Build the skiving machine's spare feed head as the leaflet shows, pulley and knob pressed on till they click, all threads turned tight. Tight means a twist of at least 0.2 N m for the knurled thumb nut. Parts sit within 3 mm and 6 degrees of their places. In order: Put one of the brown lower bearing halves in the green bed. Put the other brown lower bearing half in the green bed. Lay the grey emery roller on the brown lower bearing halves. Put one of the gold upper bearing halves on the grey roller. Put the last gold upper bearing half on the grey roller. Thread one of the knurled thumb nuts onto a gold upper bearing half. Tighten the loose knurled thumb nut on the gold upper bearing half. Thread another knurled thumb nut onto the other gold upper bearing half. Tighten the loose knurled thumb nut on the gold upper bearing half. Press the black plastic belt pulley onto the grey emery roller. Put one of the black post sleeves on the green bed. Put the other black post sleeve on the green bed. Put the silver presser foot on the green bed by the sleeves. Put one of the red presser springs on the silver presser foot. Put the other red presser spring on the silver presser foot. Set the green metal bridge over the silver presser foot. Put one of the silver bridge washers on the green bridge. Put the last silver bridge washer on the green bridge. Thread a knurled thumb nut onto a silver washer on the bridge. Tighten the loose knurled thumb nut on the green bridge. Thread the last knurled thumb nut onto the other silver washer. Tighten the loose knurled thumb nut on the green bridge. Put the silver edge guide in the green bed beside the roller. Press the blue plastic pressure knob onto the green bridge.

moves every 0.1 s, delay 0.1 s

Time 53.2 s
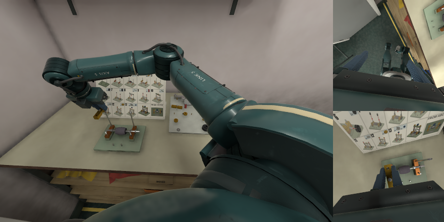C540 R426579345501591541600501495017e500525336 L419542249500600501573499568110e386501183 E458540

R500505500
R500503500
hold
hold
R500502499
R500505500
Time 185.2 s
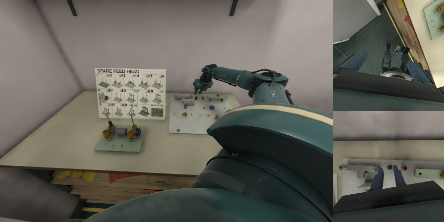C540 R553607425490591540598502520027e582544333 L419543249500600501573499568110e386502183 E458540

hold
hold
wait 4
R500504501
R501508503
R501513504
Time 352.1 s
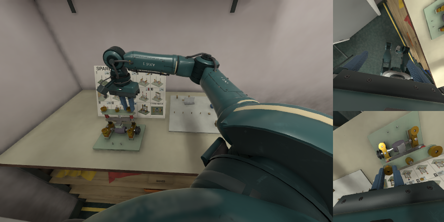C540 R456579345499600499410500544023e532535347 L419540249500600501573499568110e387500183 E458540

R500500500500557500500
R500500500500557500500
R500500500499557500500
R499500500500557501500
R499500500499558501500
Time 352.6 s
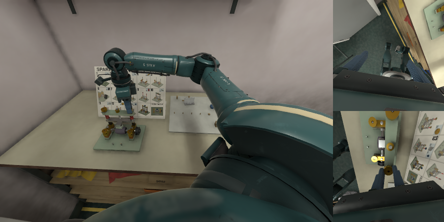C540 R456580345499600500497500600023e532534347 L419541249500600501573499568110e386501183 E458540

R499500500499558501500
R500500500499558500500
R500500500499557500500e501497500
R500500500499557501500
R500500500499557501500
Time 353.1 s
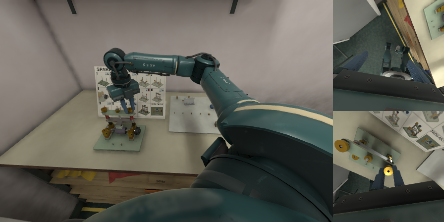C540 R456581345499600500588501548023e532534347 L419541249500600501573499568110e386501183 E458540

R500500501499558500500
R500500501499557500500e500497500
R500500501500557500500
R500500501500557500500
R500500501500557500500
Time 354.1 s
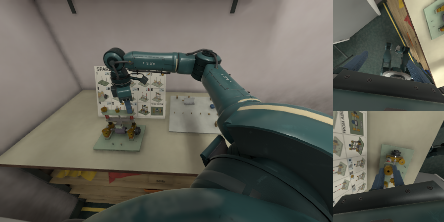C540 R456580345499600500535500406023e532531346 L419541249500600501573499568110e386501183 E458540

hold
hold
R500500500500476500510
R500500500500452500508
R500500500500444500500
R500500500500443500500
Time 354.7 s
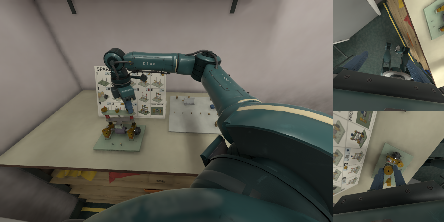C540 R456580345499600499574500432033e532532346 L419541249500600501573499568110e386501183 E458540

R500500500501443500500
R500500500501442500500
R500500500501443500500
R500500500501442500500
R500500500500443500500e501499500
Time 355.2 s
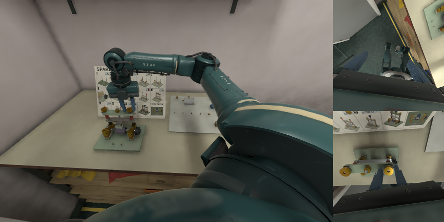C540 R456580345499600500594501534031e532534347 L419541249500600501573499568110e386501183 E458540

R500500500500443500500
R500500500501443500500
R500501500501443500500
R500500500500442500500
R500500500500442500500
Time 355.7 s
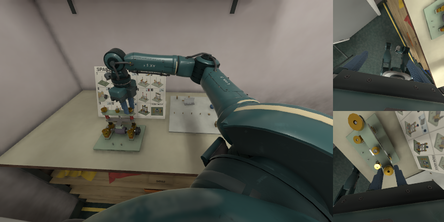C540 R456581345499600500513501599031e532535347 L419541249500600501573499568110e386501183 E458540

R500500500501443500500
R500500500501443500500
R500500500500443500500e501499500
R500500500500443500500
R500500501501443500500
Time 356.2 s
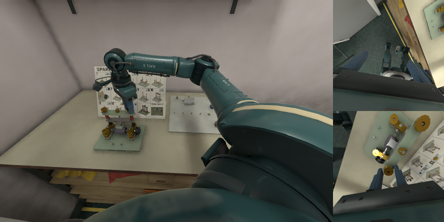C540 R456581345499600499418500557031e532535347 L419541249500600501573499568110e386501183 E458540

R500500500501442500500
R500500500501443500500
R500500500501443500500
R500500500501443499500
R500500500500443499500
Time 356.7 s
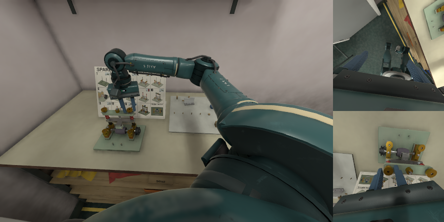C540 R456581345499600500412499453031e532537347 L419541249500600501573499568110e386501183 E458540

R500500500500443500500e501499500
R500500500500447500500
R500500500501468500500
R500500500500493500469
R500500500500523500500
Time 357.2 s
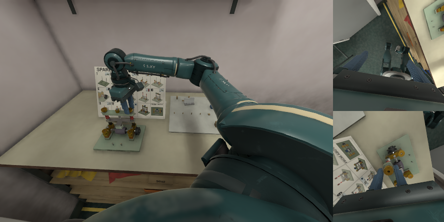C540 R456581345499600500476499403031e532537347 L419541249500600501573499568110e386501183 E458540

R500500500500546500500
R500501500500556500500
R500501500499557500500e502498500
R500501500499557500500
R500501500499557500500
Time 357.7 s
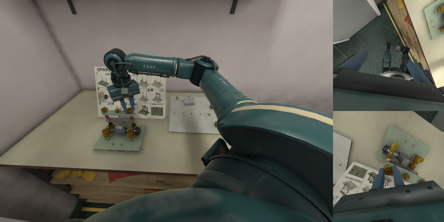C540 R456581345499600500409499459023e531536347 L419541249500600501573499568110e386501183 E458540

R500501500499557500500
R500501500499557500500
R500501500499557501500e501497500
R500501500499557501500
R500501500500557500500
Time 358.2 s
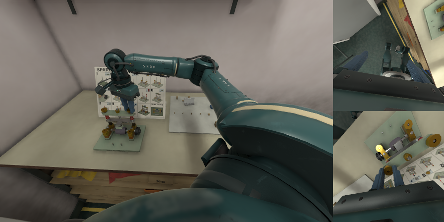C540 R456581345499600499421500562023e532535347 L419541249500600501573499568110e386501183 E458540

R500501500500558500500
R500501500499558501500
R500501500499558500500
R500500500499557500500e501497500
R500500500499557500500
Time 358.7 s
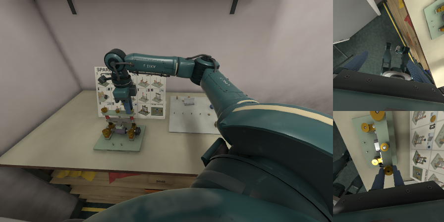C540 R456581345499600500519500598023e532535347 L419541249500600501573499568110e386501183 E458540

R500500500499558500500
R500500500499558501500
R500500500499558501500e502498500
R500500500499557501500
R500500500499556500500
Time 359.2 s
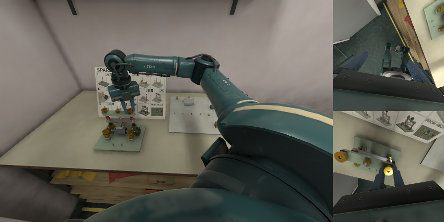C540 R456582345499600500596501528023e532535347 L419542249500600501573499568110e386501183 E458540

R500500500499557500500
R500500500499557501500e501497500
R500500500499557501500
R500500500499558500500
R500500500499554500500
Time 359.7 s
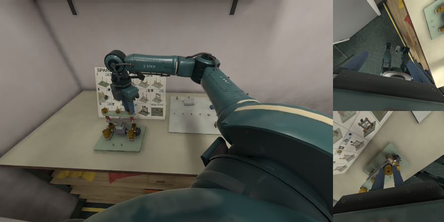C540 R456582345499600500569500428023e532534347 L419542249500600501573499568110e386501183 E458540

R500500500500533500500
R500500500500511500500
hold
hold
R500500500500476500510
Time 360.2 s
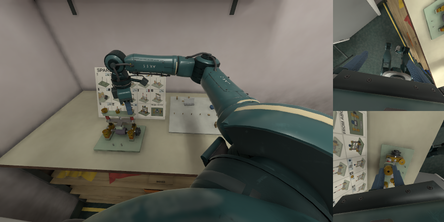C540 R456582345499600500535500406023e532534347 L419542249500600501573499568110e386501183 E458540

R500500500500451500508
R500500500500443500500
R500500500501443500500
R500501500501442500500
R500501500501443500500
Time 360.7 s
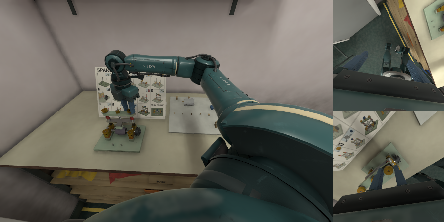C540 R456582345499600500592501460031e532535347 L419542249500600501573499568110e386501183 E458540

R500500500500443500500
R500499500500443500500
R500500500501442500500e501499500
R500500500501442500500
R500500501501444500500
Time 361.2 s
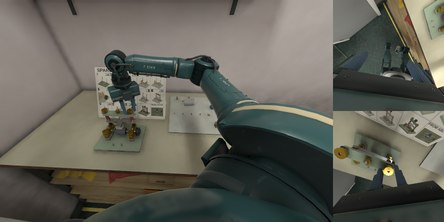C540 R456582345499600499570501571031e532536347 L419542249500600501573499568110e386501183 E458540

R500500500501444500500
R500500500500442500500
R500500500500443500500
R500500500500444500500
R500500500501443500500
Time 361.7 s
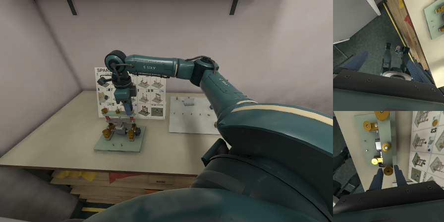C540 R456582345499600499469500595031e532537347 L419542249500600501573499568110e386501183 E458540

R500500500501443500500e501499500
R500500500501442500500
R500500500500442500500
R500501500500443499500
R500500500501443500500
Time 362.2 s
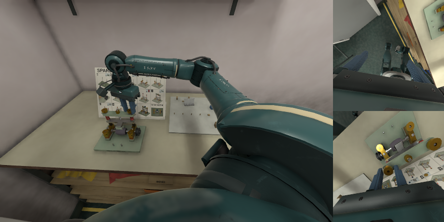C540 R456582345499600499401499516031e532538347 L419542249500600501573499568110e386501183 E458540

R500500500501443500500
R500500500501443500500
R500500500500443500500
R500500500500443500500e500497500 Le501500500
R500500500501447500500
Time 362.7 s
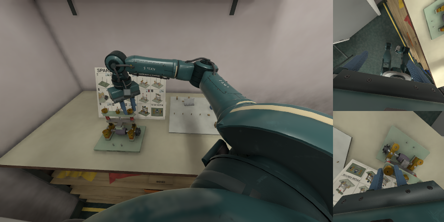C540 R456582345499600499440499420031e532538347 L419542249500600501573499568110e386501182 E458540

R500499500501467500500
R500500500500493500469
R500501500500523500500
R500500500500546500500
R500500500499556500500
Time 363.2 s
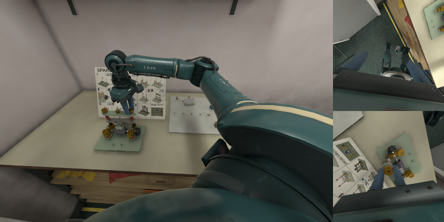C540 R456582345499600500452499412023e532537347 L419542249500600501573499568110e386501182 E458540

R500500500499557500500
R500500500499557500500
R500500500499557500500e502498500
R500500500499557500500
R500500500499557501500
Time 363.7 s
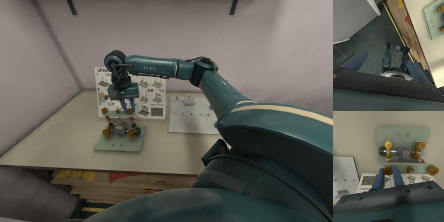C540 R456582345499600500400499501023e532537347 L419542249500600501573499568110e386501182 E458540

R500500500499557501500
R500500500499557501500
R500500500499558501500e501497500
R500500500499558500500
R500500500499557500500
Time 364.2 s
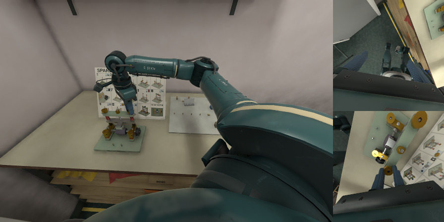C540 R456583345499600500455500589023e532537347 L419542249500600501573499568110e386501182 E458540

R500500500499557500500
R500500500499557500500
R500500500499558500500
R500500500499557500500e502497500
R500500500499557501500
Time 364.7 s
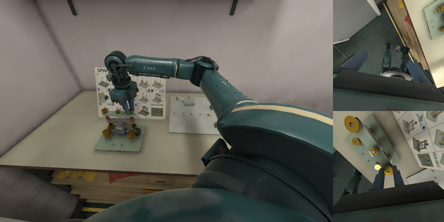C540 R456583345499600500559501581023e532536347 L419542249500600501573499568110e386501182 E458540

R500500500499558501500
R500500500499557501500
R500500500499557500500
R500500500499557500500e500497500
R500500501499558501500 Le500503501
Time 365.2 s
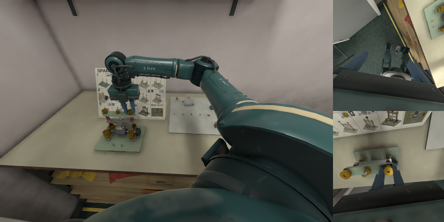C540 R456583345499600500599501485023e532536347 L419543249500600501573499568110e386501182 E458540

R500500501499557501500e502498500
R500500500500558500500
R500500500500554500500
R500500500500533500500
hold
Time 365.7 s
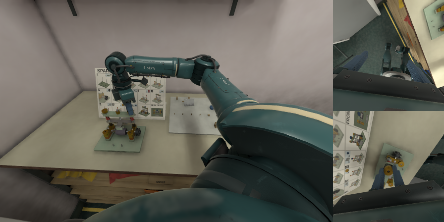C540 R456583345499600500538500408023e532536347 L419543249500600501573499568110e386502183 E458540

hold
hold
R500500500500476500510
R500500500500451500508
R500500500500444500500
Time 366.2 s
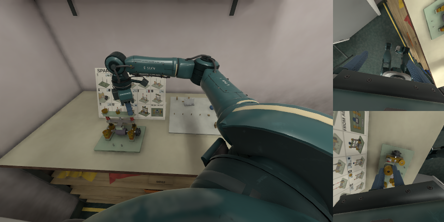C540 R456583345499600500558500418030e532536347 L419543249500600501573499568110e386502183 E458540

R500500500501444500500
R500500500501442500500
R500500500501442500500e501499500
R500500500500443500500
R500500500500444500500
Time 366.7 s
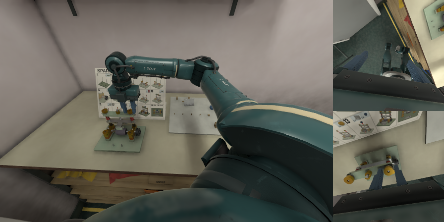C540 R456583345499600500599501514031e532537347 L419543249500600501573499568110e386502183 E458540

R500500500501443500500
R500500500501442500500
R500500500501443500500
R500500500501443500500
R500500500500443500500
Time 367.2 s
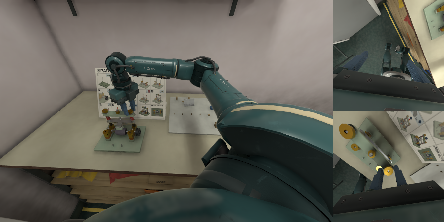C540 R456583345499600500534501594031e532538347 L419543249500600501573499568110e386502183 E458540

R500500500500443500500
R500500500501443500500
R500500500501443500500e501498500
R500500500501443500500
R500500500501443500500
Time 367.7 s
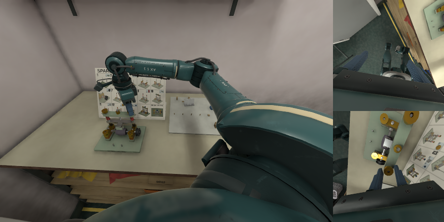C540 R456584345499600500432500573031e532538347 L419543249500600501573499568110e386502183 E458540

R500500500500443499500
R500500500500443499500
R500500500500442500500
R500500500501442500500
R500500500501443500500
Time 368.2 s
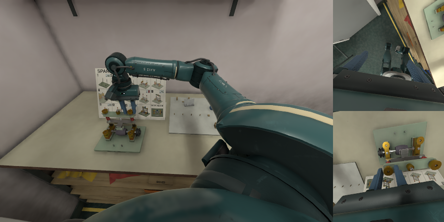C540 R456584345499600499404499473031e532539347 L419544249500600501573499568110e386502183 E458540

R500500500500443500500
R500500500500443500500
R500500500501447500500
R500500500501467500500
R500500500500492500469
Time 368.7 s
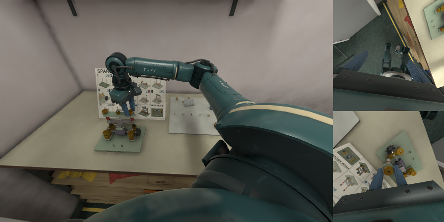C540 R456584345499600500472499404031e532539347 L419543249500600501573499568110e386502183 E458540

R500500500500523500500
R500500500499546500500e501496499
R500500500499556500500
R500500500499558500500
R500500500499557500500
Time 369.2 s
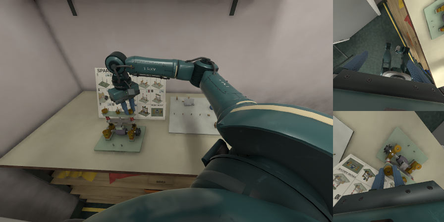C540 R456583345499600500420499440023e532538347 L419543249500600501573499568110e386502183 E458540

R500500500499557500500
R500500500499557500500
R500500500499557500500
R500500500499557501500e501498500
R500500500500557501500
